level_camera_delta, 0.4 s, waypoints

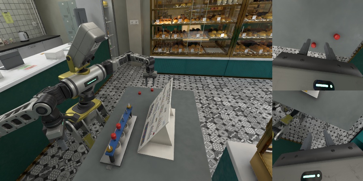R -339 487 388, 0 100 0, 36 0 -93, 39. L 88 577 1035, 0 100 0, -96 0 27, 47. Base. Camera 1529, -3 52 85, 100 6 0

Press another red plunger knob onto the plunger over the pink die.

R500500500 L523549555500500500500 B500500500
